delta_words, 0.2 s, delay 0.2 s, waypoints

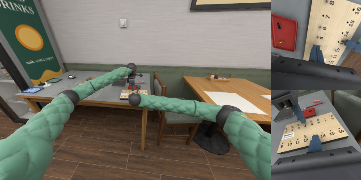R 10 447 670, 6 48 88, 100 0 -7, 0. L -26 434 774, 3 100 0, -2 0 -100, 0. Camera 480, 0 50 87, 100 0 0

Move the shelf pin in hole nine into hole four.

R down 10 away 1 tipnear 1 L down 3 away 1 tipaway 0 open 1
